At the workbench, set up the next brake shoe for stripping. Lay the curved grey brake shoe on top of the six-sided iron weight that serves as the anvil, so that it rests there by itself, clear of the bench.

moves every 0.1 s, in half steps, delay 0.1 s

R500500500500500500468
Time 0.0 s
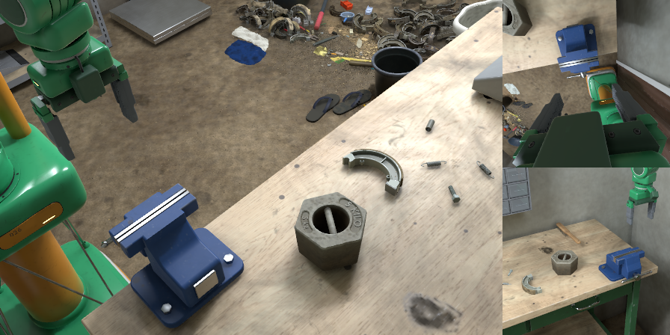C545 R432618389499600500426500432094e375536420

R513502506
R531510515498500499500
R552520523497500498500
R569528529496500495500
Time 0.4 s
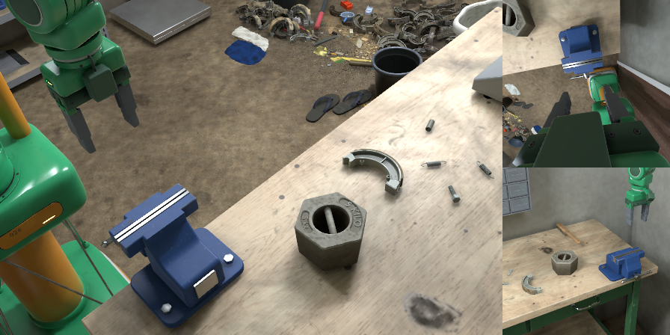C545 R437620391500600499426499432062e378537421

R581532536496500495500
R589536539496500495500
R592536541496498495500
R590536542497498493500
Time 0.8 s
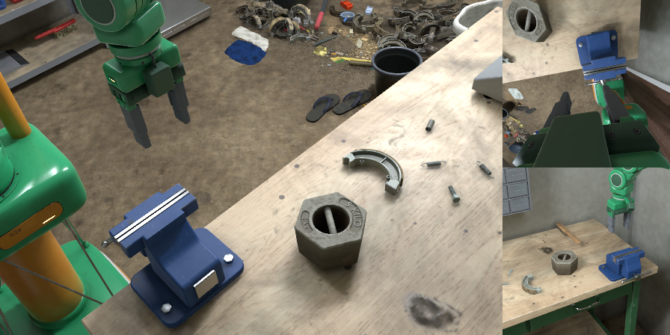C545 R455627399502600496427499432062e391542426

R590538542497500493500
R590538542494500494500
R590536542494500494500
R590540542497500493500
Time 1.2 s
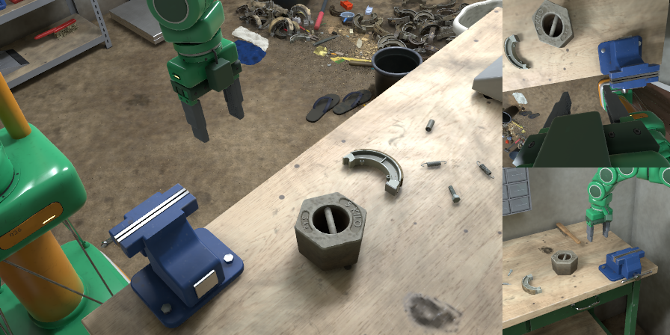C545 R474634408506600492427499432062e407549432

R591538540497500493500
R591538540495500492500
R590542542
R589540539497500493500
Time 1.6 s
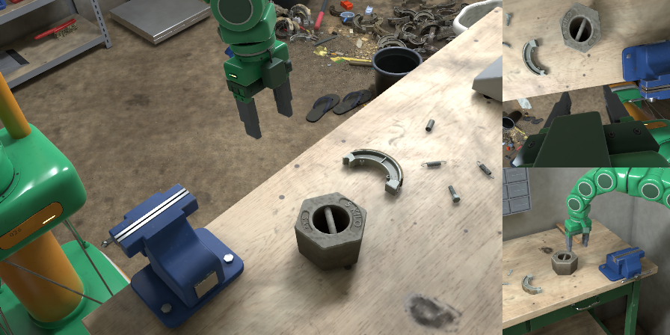C545 R492642416509599489427499432062e422559437

R589544539494500494500
R589542539495498492500
R586548537497498493500
R586548537497500493500
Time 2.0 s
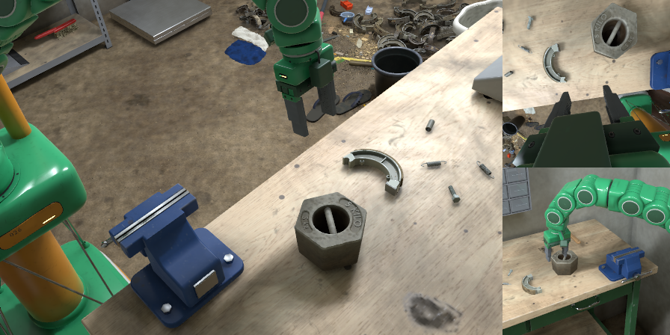C545 R513652426513598486427500431062e437573440

R583554533496500495500e568572516
R581556529494500494500e566568527
R576558526e561570531
R566562520498500496500
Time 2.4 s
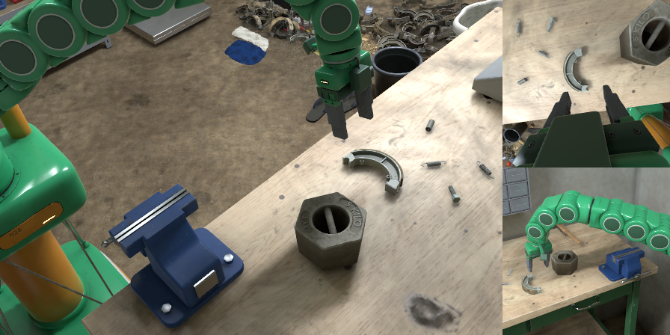C545 R531663433515597483427499431062e452589444

R551556513
R534550507
R521538501
R509526496
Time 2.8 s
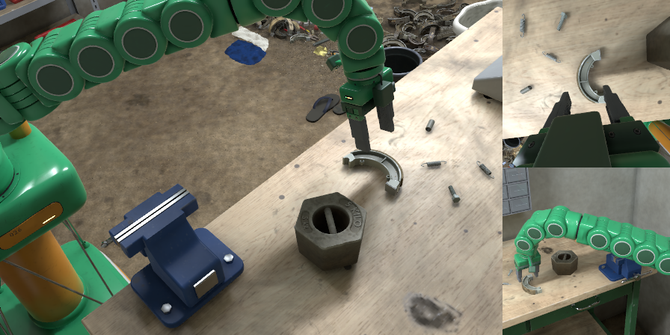C545 R541674436516597482427500431062e462605446

R504512498
hold
hold
R498500499
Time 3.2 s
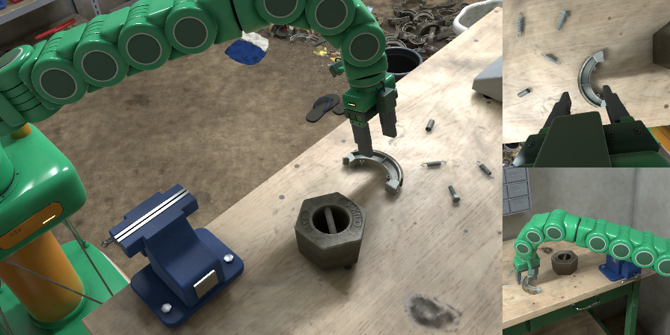C545 R542677436517597482427500431062e463608446

hold
hold
R504512498
R508524495
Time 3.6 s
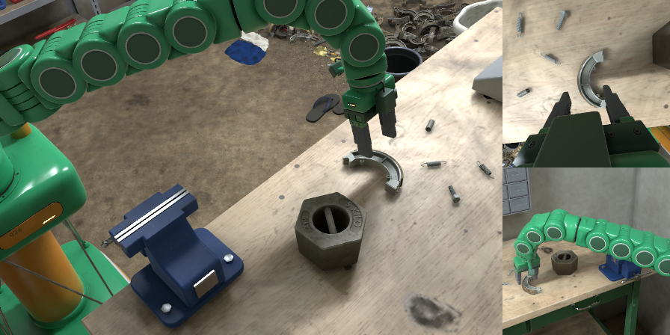C545 R542677436517597482427500431062e463607446

R509534494500502500500
R510538495
R509538494
R506530494
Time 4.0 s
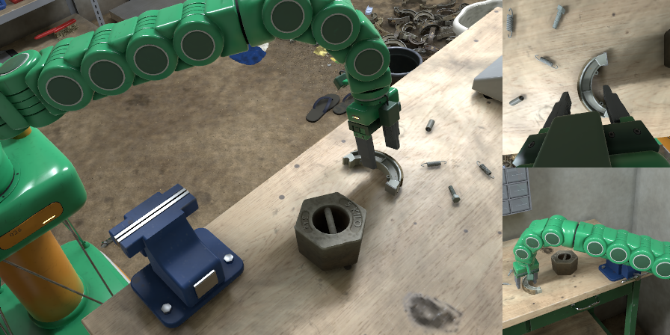C545 R544684435517597482427500432062e465613445

R505518496
R504510498
R501504498
hold
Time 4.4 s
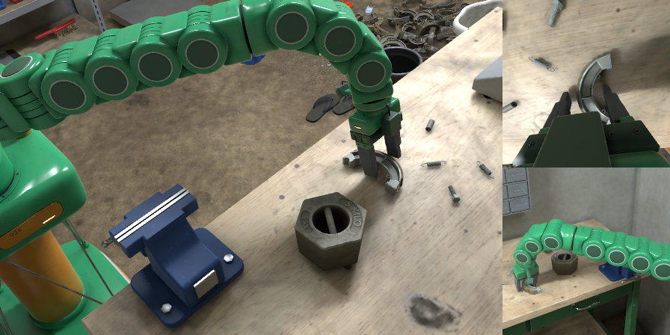C545 R545689434517597482427500432062e466617445

hold
hold
R500500500500500500465
hold
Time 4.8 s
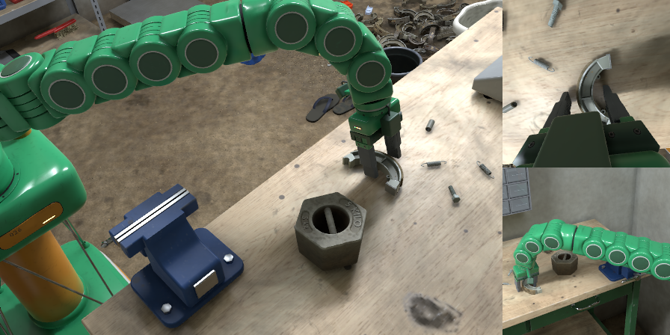C545 R545689434517597482427500432061e466616445

hold
hold
hold
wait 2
R500498500498500499506
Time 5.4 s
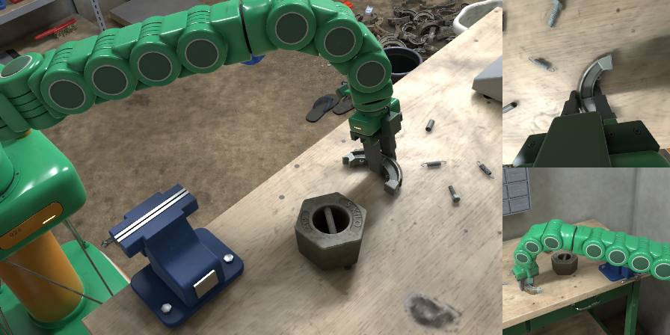C545 R545689434517597482427500432031e466617445

hold
R500500500500500500500
hold
hold
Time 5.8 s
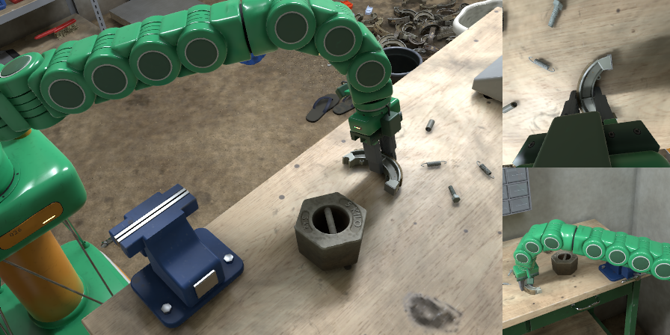C545 R545689434517597482427500432031e466616445

hold
R499480497
R495458492
R488438481
R480428468
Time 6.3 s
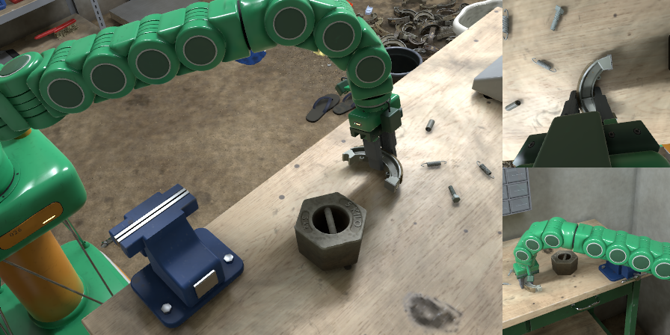C545 R545686433517597482427500432030e466614444

R469428452
R460434440
R456442428
R453454421
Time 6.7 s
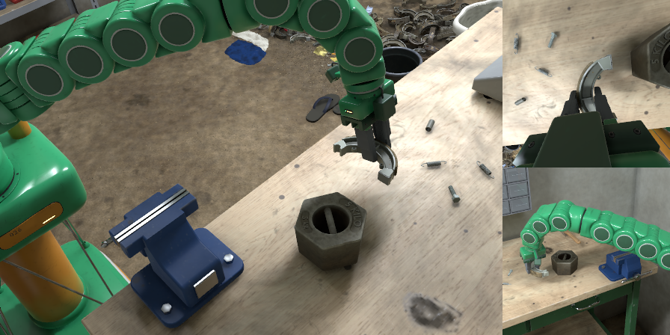C545 R538670423517597482427500432030e459600439

R447466418
R446480417
R450492422
R458504431
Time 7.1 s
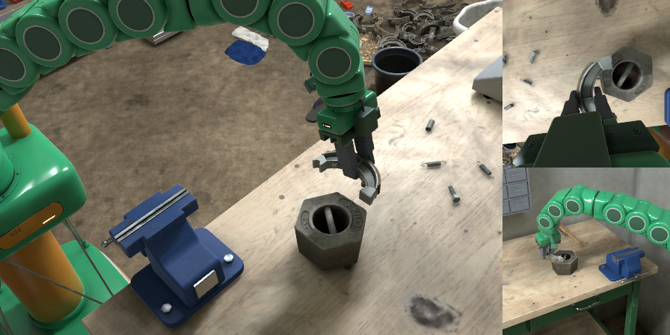C545 R527663405517597482427500432030e450587428

R467516447
R479520466
R487520483
R494512494
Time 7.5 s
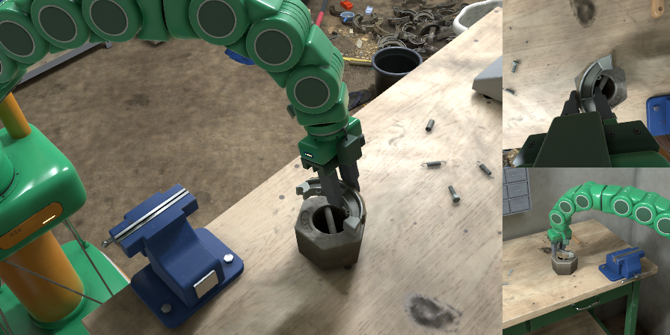C545 R520665394517597482427500432030e445584421

R498504499
hold
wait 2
R500500500
R500504500
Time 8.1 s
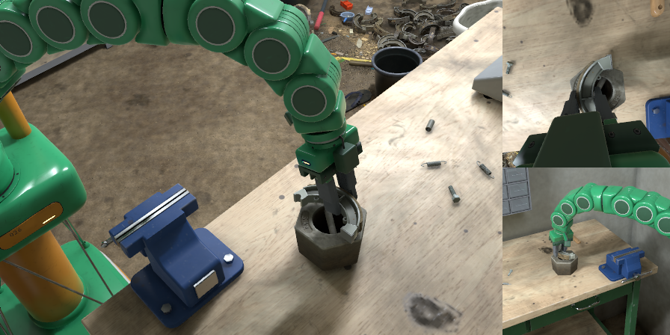C545 R519668392517597482427500432030e445585420

R498506499
R498508499
R498508499
R497508501
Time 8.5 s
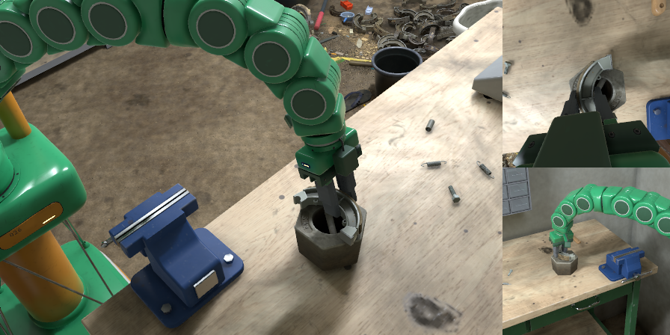C545 R519669392517597482427500432030e445585420

R499508502
R500508500
R500506500
hold
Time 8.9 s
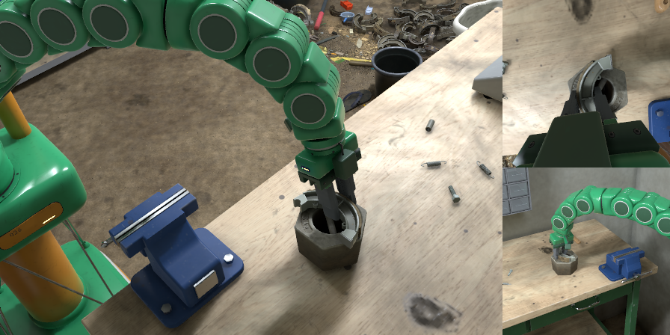C545 R519671392517597482427500432031e445586420

hold
R498502499500500500531
hold
hold
hold
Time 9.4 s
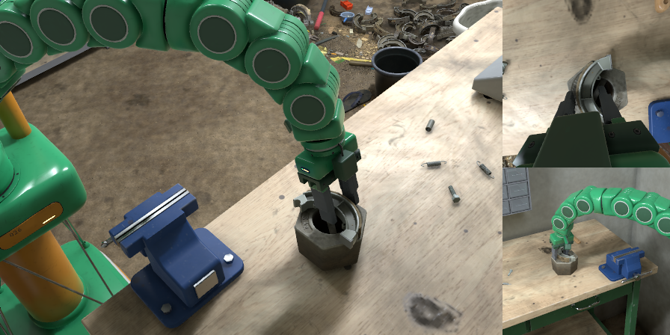C545 R519671392517597482427500432046e445586420

hold
hold
R499492502
R497480505
R493460507
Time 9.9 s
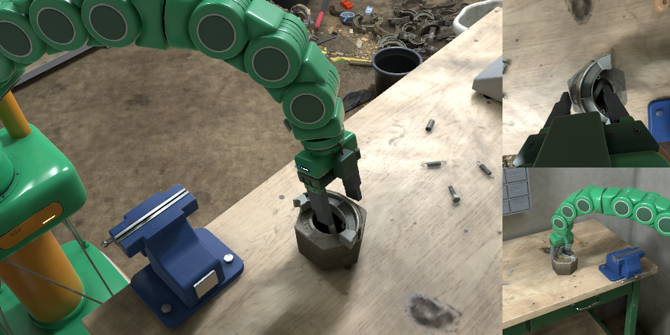C545 R518670392517597482427500432062e445586420

R490438513
R487426513
R486422515
R490430513
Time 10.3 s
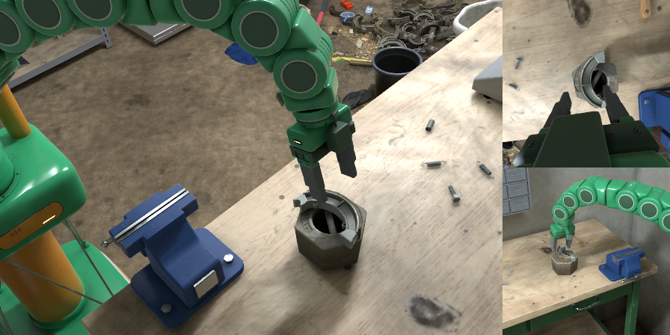C545 R516657395517597482427500432062e441579422

R492448509
R494472506
R497488501
hold
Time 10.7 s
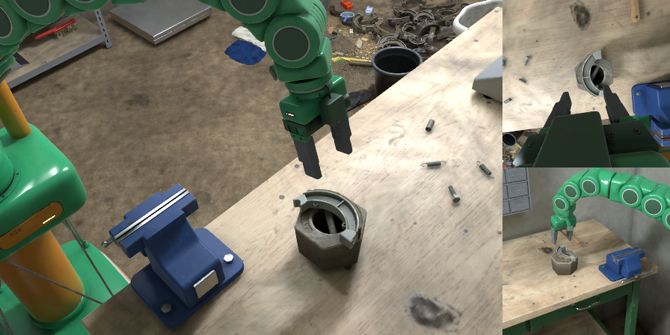C545 R514647397517597482427500432062e438573424

hold
hold
hold
R500500500
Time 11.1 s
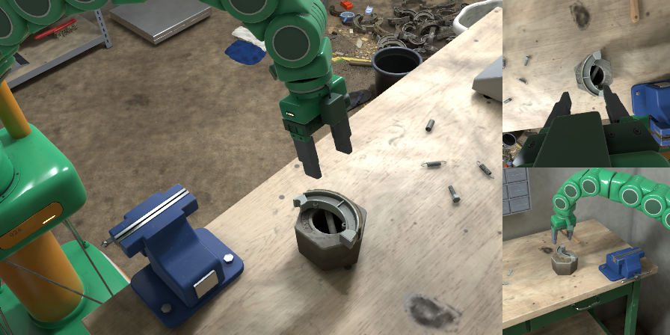C545 R514647397517597482427500432062e438573424

hold
hold
hold
hold
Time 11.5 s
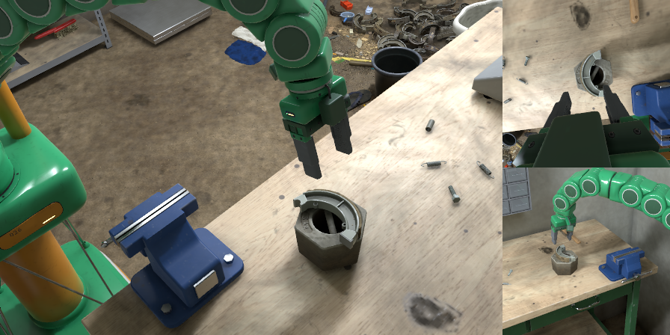C545 R514647397517597482427500432062e438573424

done
